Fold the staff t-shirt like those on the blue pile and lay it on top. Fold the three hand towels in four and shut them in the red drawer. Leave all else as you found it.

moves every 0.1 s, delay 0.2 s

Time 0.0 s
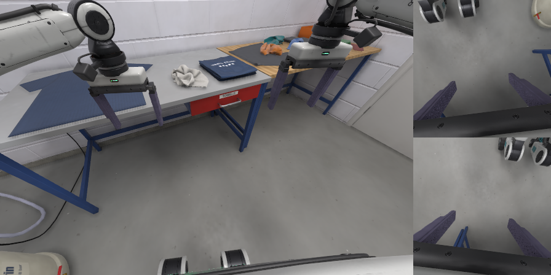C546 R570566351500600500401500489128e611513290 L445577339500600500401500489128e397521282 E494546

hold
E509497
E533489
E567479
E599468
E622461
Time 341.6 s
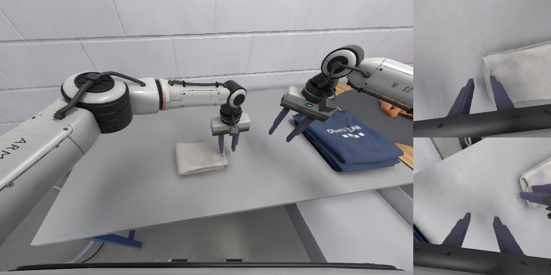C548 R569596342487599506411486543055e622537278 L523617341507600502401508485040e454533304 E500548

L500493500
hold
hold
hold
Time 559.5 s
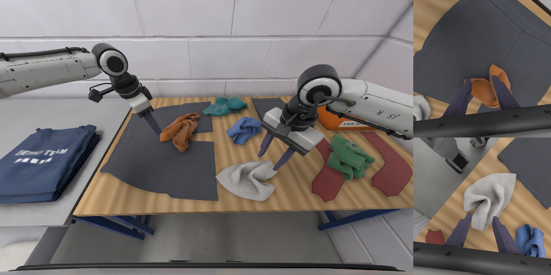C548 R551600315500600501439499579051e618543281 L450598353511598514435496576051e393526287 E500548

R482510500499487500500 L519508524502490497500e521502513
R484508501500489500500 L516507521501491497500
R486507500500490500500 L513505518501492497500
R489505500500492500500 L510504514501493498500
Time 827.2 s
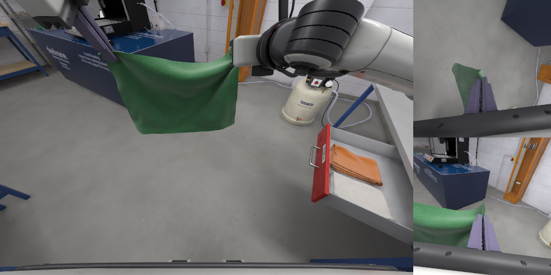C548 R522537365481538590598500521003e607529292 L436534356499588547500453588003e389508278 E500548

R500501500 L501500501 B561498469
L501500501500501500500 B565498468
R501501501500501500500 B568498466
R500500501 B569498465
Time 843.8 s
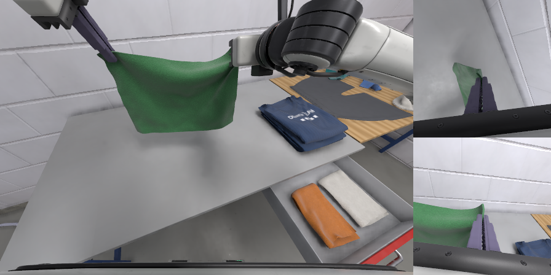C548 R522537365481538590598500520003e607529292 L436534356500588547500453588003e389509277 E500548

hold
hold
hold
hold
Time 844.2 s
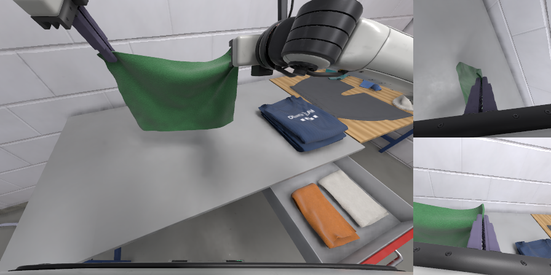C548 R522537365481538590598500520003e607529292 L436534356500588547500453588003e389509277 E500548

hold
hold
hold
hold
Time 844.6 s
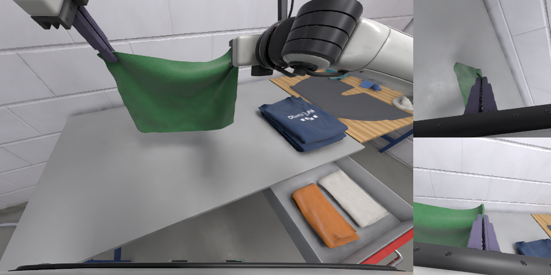C548 R522537365481538590598500520003e607529292 L436534356500588547500453588003e389509277 E500548

hold
hold
hold
hold
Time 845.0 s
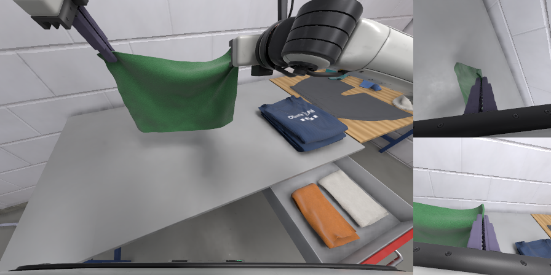C548 R522537365481538590598500520003e607529292 L436534356500588547500453588003e389509277 E500548

hold
hold
hold
hold
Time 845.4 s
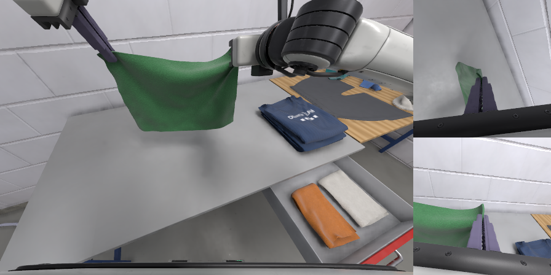C548 R522537365481538590598500520003e607529292 L436534356500588547500453588003e389509277 E500548

hold
hold
hold
hold
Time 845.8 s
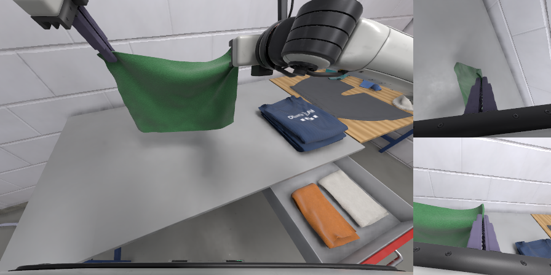C548 R522537365481538590598500520003e607529292 L436534356500588547500453588003e389509277 E500548

hold
hold
hold
hold
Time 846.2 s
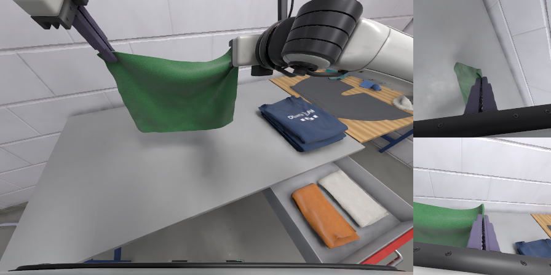C548 R522537365481538590598500520003e607529292 L436534356500588547500453588003e389509277 E500548

hold
hold
hold
hold
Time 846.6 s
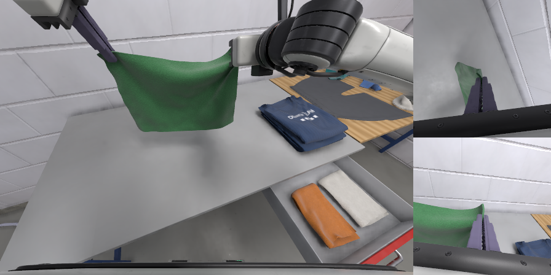C548 R522537365481538590598500520003e607529292 L436534356500588547500453588003e389509277 E500548

R499505505 L498505505
R498511510499501500500 L496510510
R498516515499502500500 L495516513499500500500
R497520516499503500500 L494519514
R497522514499503500500 L493522513499500500500
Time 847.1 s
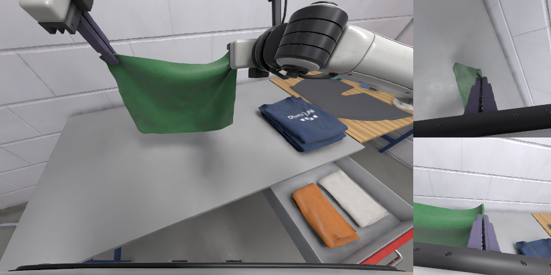C548 R521540368482539590598500519003e606530292 L435537359500588547500453588003e389510278 E500548

R497524512498503500500 L492524511498500500500
R498524509498503500500 L493524508498500500500
R499522506498503499500 L495522504
R499521502498503499500 L497521501499499500500
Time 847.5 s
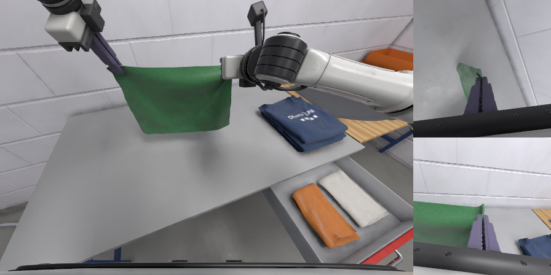C548 R520551374487542590599500515003e601536296 L432549365500590544500456590003e388515280 E500548

R500521498497502500500e496503502 L499520498498500500500
R501519491495501500500e500501500 L500519491e493504494
R501517483493501499500 L500518483499500500500
R500517477493501499500 L500516477498500500500
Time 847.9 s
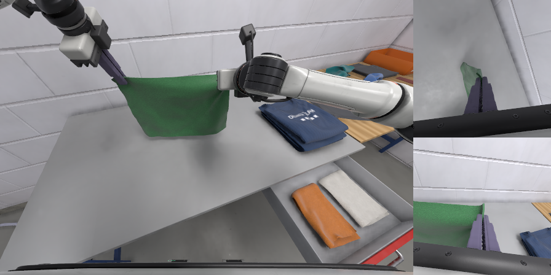C548 R520560373489546588599500512003e600538296 L431557363500591542499458591003e386518278 E500548

R499517476493500499500 L499518476497500500500
R501517478492500499500 L500518477497500500500
R501517478493501499500 L500517477497500500500
R500517478493501499500 L500517477496500500500
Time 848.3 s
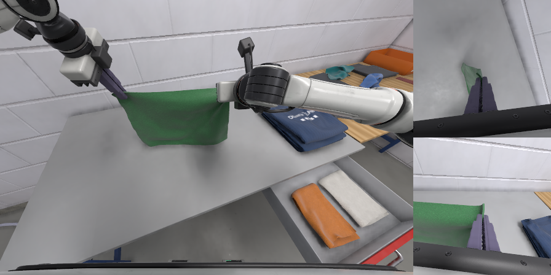C548 R520567365490554583599500512003e600539296 L431564355499591540499460591003e382521275 E500548

R500518478493500499500 L500517478496500500500
R500517479493500499500 L500517478496500500500
R500518478493500499500 L500517478496501500500
R500518478493500500500e501502499 L500518479496500500500
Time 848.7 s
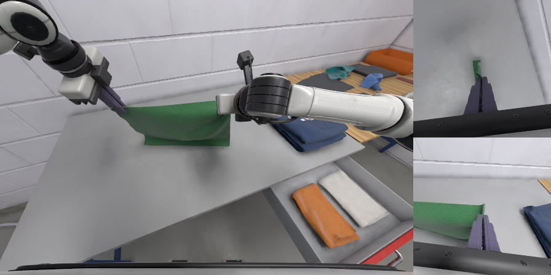C548 R520574355491563577599500512003e600541296 L431572345499593536499464593003e378524270 E500548

R500518479494501500500 L500519479495500500500
R500519480494500499500 L500519479495500500500
R500520480494500499500 L500519479495500500500
R501519480494500499500 L500519480495500500500
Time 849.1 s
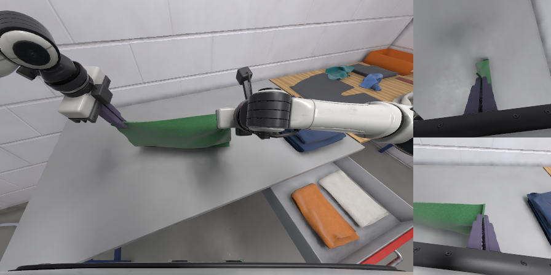C548 R520584344492571570599500512003e600544295 L431582334499595530499470595003e375528266 E500548

R500519480493500499500 L500519480495500500500
R500520479493500499500 L500519480495500500500
R500520479494501499500 L500519480495500500500
R500519480494501499500 L500520479495500500500
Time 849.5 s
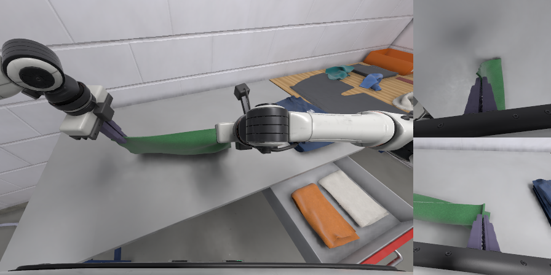C548 R520591337492576564599500512003e600546295 L431589326499597524499476597003e373530264 E500548

R500519480494500500500 L500519480495500500500e497501494
R500519480494500500500e500506499 L500519480494500500500
R501520480494500499500 L500518480494500500500
R500517483495500499500 L500518482495500499500
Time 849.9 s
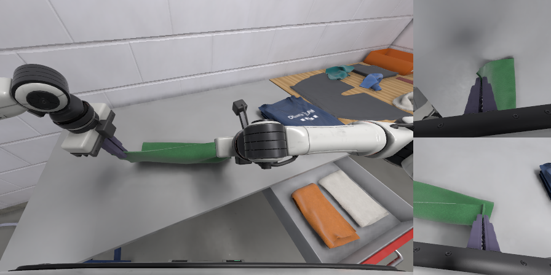C548 R520601326493582556599500511003e600551295 L431598317499599516499484599003e372531261 E500548

R500515486495500499500 L500515486496500499500
R500511489496500500500 L500511489497501500500
R500507492498500500500 L500507492498500501500
R500504496499500500500 L500504495498500500500
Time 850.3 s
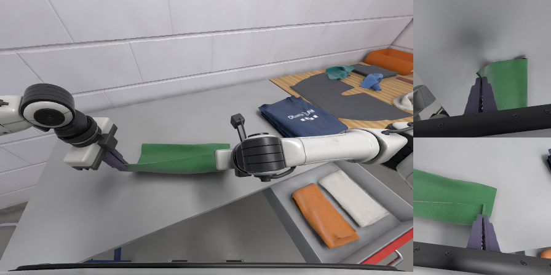C548 R521607320494586551599500512003e599553295 L431604310500599511499489599003e371533259 E500548

hold
hold
hold
hold
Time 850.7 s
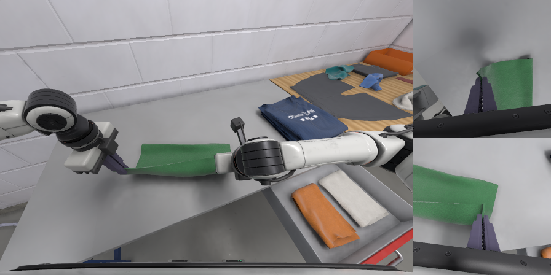C548 R520608319494587549599500512003e599554294 L431606309500600509499491600003e371534259 E500548

R500495503501501500500 L499495503501500500500
R500491506502501500500 L499491506502500500500
R500487509503500500500 L500487509502500500500
R500483511504500500500 L500484511503500500500
R501480514504500500500 L500480514504500500500
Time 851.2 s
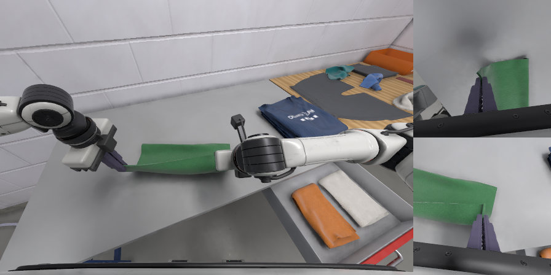C548 R520606321494586551599500511003e599554295 L431603310500599511499489599003e371533259 E500548

R501478515505500501500 L500478515504500500500
R501477516506500501500 L500477516504500501500
R500477517506500500500 L500477517505500500500
R500477518506501500500 L499477517505500500500
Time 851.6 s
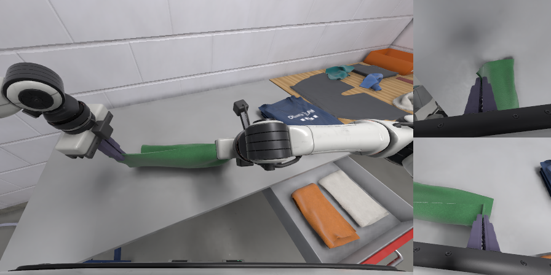C548 R521597327493582557599500512003e600550295 L431594317500599516499484599003e371531260 E500548

R500477517506500501500 L499477518505500500500
R501477518506500501500e503487500 L501478518505500500500
R501478518506500501500 L501478518505500500500
R500478518506500501500 L499478518505500500500
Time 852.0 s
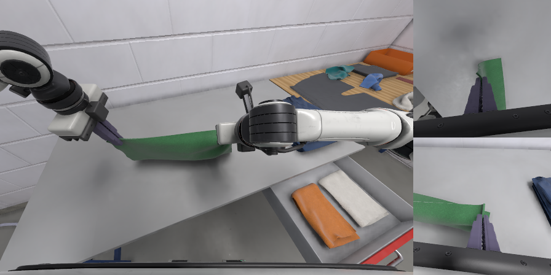C548 R521585335492576565599500512003e600544296 L431583325500597524499476597003e373528262 E500548

R500478518507500500500 L499478518505500500500
R500478518507501500500 L500477518506500500500
R500478518506501501500 L500478518506500501500
R500478519506500501500 L500479519505500501500e505491506
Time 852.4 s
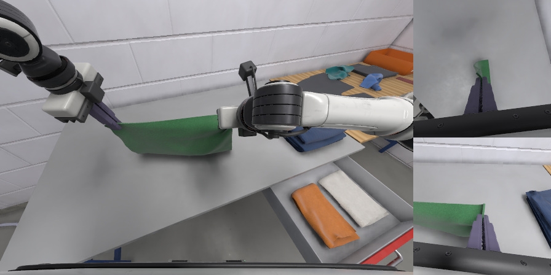C548 R521577342492570571599500512003e601541296 L431574332500595530499470595003e374526264 E500548

R500479519507500501500 L500479519504499500500e506489506
R500478519507500501500 L500478519504500500500
R500477519506500501500 L500478519504500500500
R500478519506500500500 L500478519504500500500
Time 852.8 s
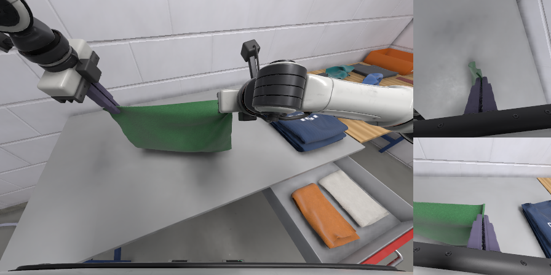C548 R520566352491562578599500512003e600537296 L431563342499593537499463593003e377521268 E500548

R500479519506500500500 L500478520504500500500
R500479520506500501500 L500479520503500500500
R500481520506500501500e500494500 L500481521503500500500
R500484521506500501500e500495500 L500483522504500500500
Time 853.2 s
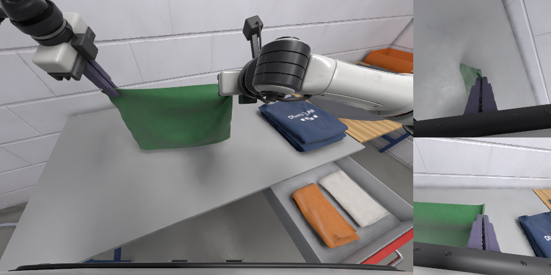C548 R520556360490555583599500512003e600535296 L431554350500591541499459591003e381518272 E500548

R500486522506500501500e500497500 L500486523504500500500
R500488524506500500500 L500488524503500500500
R500489525506500500500 L500489525
R500491523505500501500 L499491523502499500500
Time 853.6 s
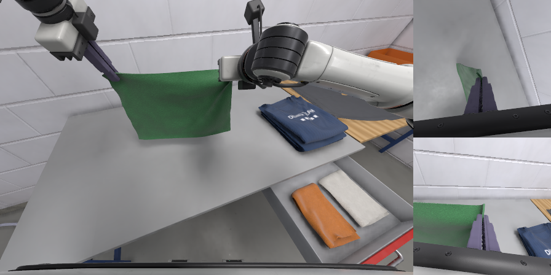C548 R520550370490547587599500512003e599533297 L431547360500590545499455590003e386515277 E500548

R500494520504500501500 L499494520503500500500
R500496515504500500500 L500496515
R500497510503501500500 L500498511
R501498505 L500499506e503496502
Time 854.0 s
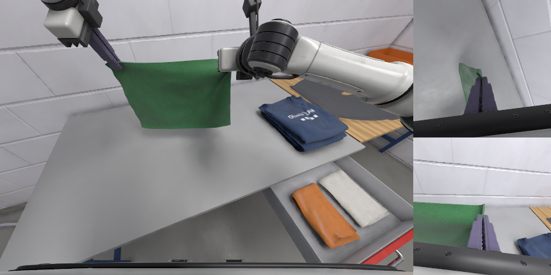C548 R520547379489542590599500512003e598534297 L430544369500589546499454589003e390514281 E500548

hold
hold
hold
R500500500500500500500
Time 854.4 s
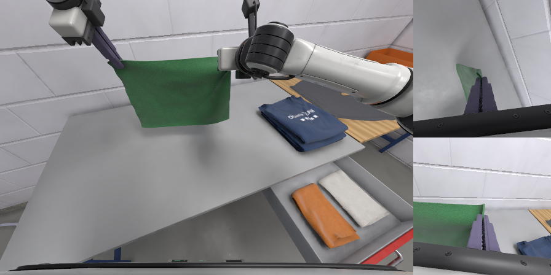C548 R520547381490541591599500511003e597534298 L430544371500588547499453588003e391513282 E500548

R500500500
R500500500
hold
hold
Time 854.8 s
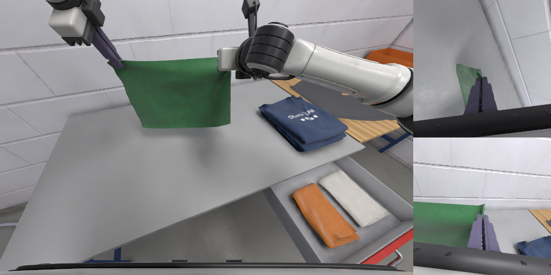C548 R520547381489541591599500512003e597534297 L430544370500588547499453588003e391513282 E500548

hold
hold
hold
hold
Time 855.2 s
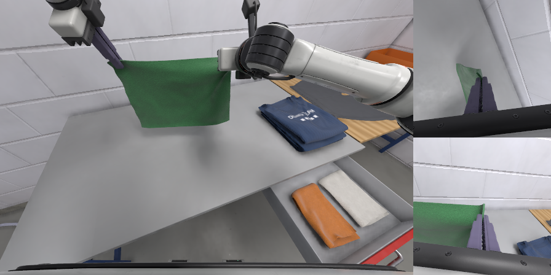C548 R520547381489541591599500512003e597534297 L430544370500588547499453588003e391513282 E500548

hold
hold
hold
hold
